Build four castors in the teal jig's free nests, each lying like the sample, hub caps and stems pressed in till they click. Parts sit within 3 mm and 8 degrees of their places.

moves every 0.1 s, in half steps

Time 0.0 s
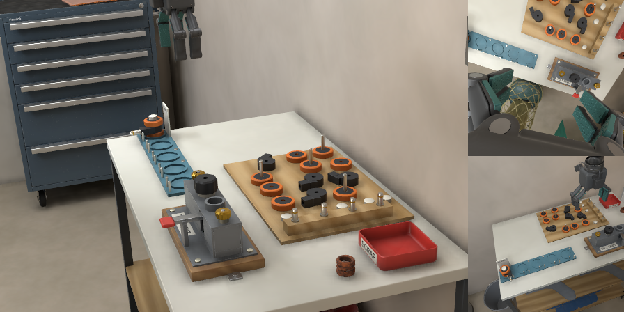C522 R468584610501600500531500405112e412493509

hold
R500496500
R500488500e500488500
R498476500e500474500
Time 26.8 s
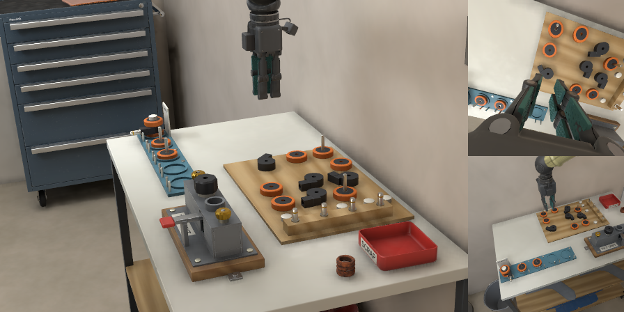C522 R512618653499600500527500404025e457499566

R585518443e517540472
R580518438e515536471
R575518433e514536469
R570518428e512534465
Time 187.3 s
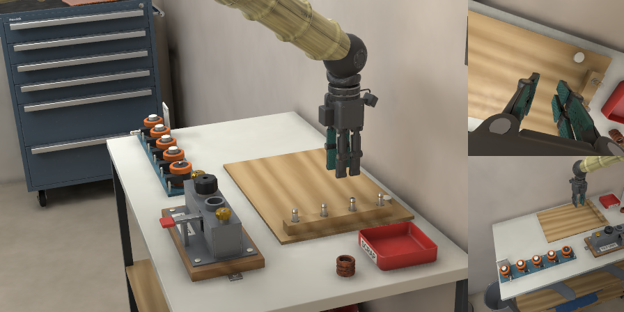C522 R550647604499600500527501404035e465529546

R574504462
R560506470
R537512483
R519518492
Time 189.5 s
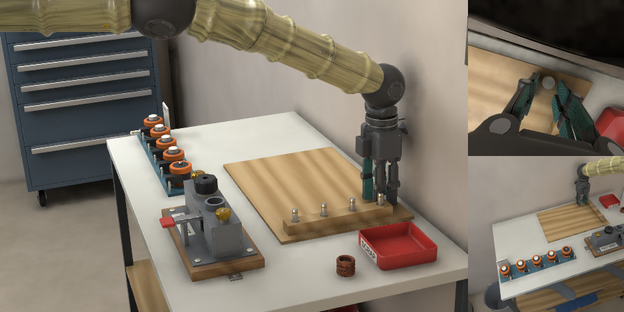C522 R565660597500600500527500404035e465551554

hold
hold
hold
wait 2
R498480502e500488488
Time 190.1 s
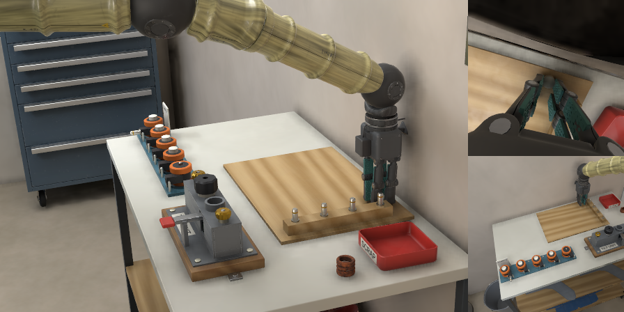C522 R565660597500600500526500404021e465551554

R494464503
R483464507
R466472515
R445480523
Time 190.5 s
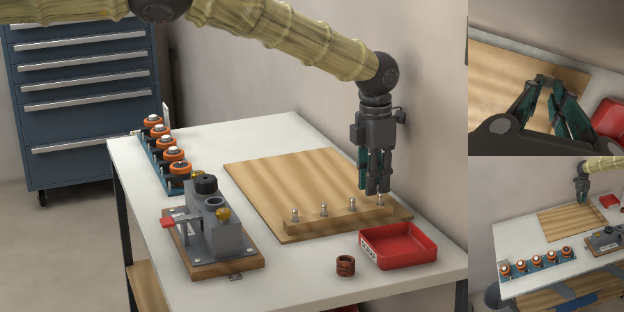C522 R561654598500600500526500404021e466542550

R426484528
R411484535
R405482538e492434477
R402482539
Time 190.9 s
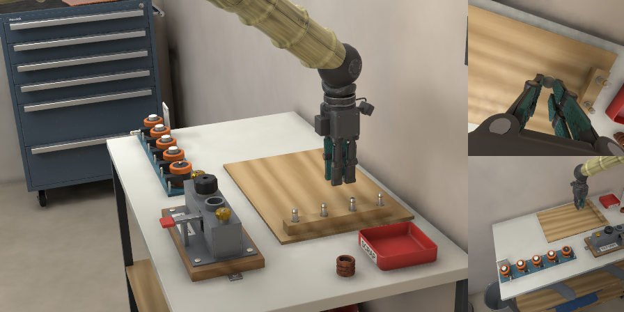C522 R543650605501600500526500404021e464526545

R400482539
R400484539
R400482541e487444508
R402482541e486446513
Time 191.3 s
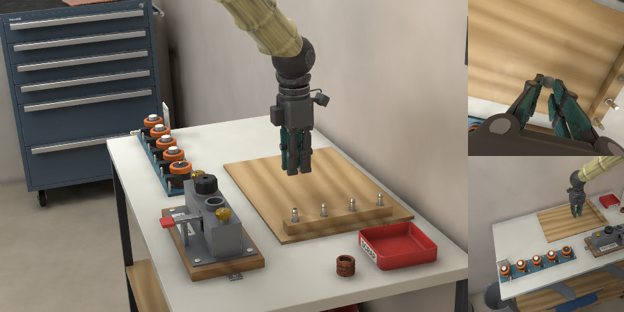C522 R522647614501600500526500404021e461512545

R402484539e485448519
R402484541e484448525
R402482541e483450530
R400482541e482450534
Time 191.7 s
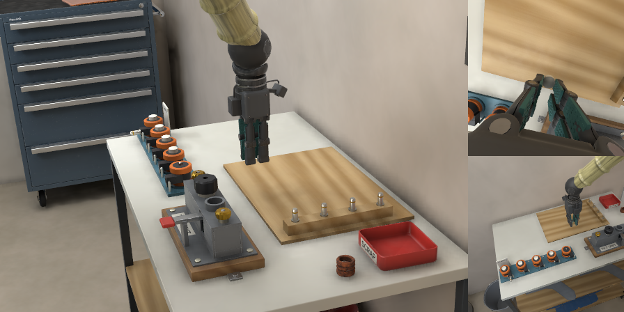C522 R500643622501600500526500404021e458500551

R402484539e481454538
R402484539e478454545
R403484539e476456547
R411484535e478460545
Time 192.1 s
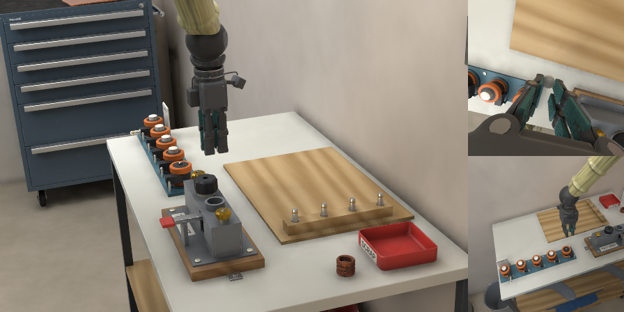C522 R479640631500600500526500404021e453489561

R426488530e481470540
R447502522e488486535
R466516515e497502527
R483518507
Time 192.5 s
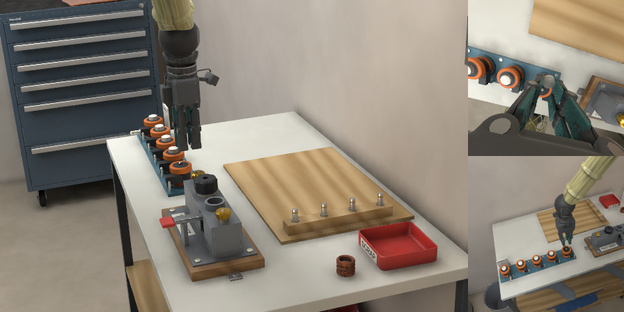C522 R466640636500600500526500404021e450485569

R494514503
R498508500
R500504500
hold
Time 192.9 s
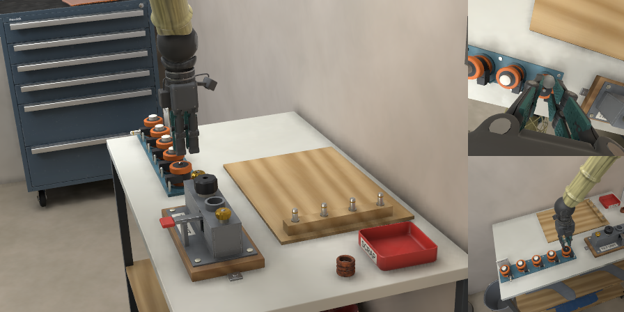C522 R465643636500600500526500404021e450486571

R500502500
hold
hold
hold
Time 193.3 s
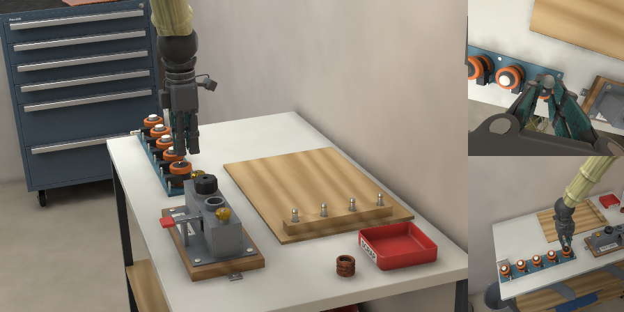C522 R465643636500600500526500404021e450486571

R485502497
R470506491
R466506490
R470506491500498500500
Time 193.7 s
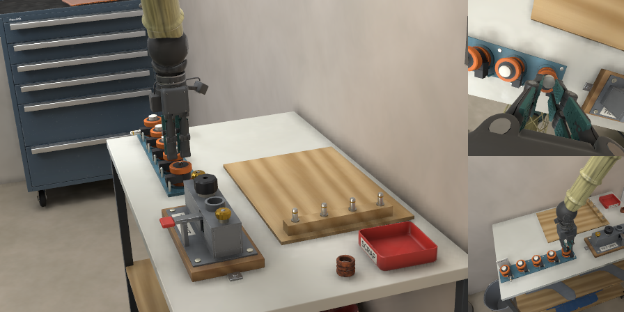C522 R460644635500600500526500404021e449484574

R481510495e498500509
R491514498500500500500e503508506
R498514500e503508507
R500512500
